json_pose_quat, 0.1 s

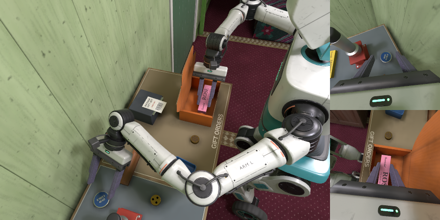R 372 88 65, -8 42 -91, 98 18 0, 35. L 540 589 86, 6 65 -76, 100 -9 0, 80. Base. Camera 210 677 842, 31 -50 -81, -88 -47 -4
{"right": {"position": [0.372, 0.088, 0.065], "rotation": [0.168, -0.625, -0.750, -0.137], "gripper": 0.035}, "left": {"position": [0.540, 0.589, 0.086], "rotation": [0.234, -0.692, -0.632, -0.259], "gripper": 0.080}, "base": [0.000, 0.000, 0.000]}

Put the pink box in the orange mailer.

{"right": {"position": [0.373, 0.088, 0.034], "rotation": [0.167, -0.626, -0.749, -0.139], "gripper": 0.030}}
